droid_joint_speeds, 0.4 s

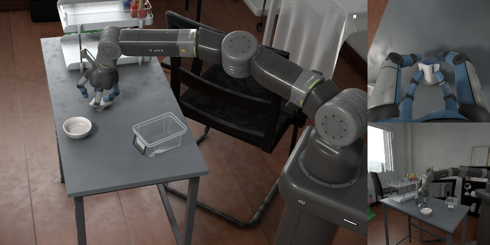R joints -73 -82 -113 41 102 -67 -7, 34 -749 23, -8 -31 -95, -52 82 -23, 46, tips 0 -31 147, 31 0 147, 0 31 146, -30 0 147. Camera 1128 57 1061, -70 -31 -64, -46 88 7

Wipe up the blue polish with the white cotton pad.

[-0.01, -0.01, -0.01, -0.01, -0.06, 0.08, 0.02, 0.68, 0.000, 0.000, 0.000, 0.000, 0.000, 0.000, 0.000, 0.000, 0.000, -0.004, 0.000, 0.002]
